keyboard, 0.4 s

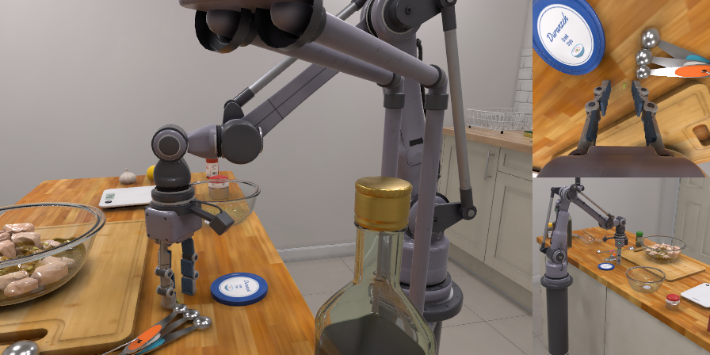R -141 333 578, -1 100 0, -47 0 -88, 36. Camera 352, 0 25 97, 100 0 0

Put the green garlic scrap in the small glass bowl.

> s2 x1
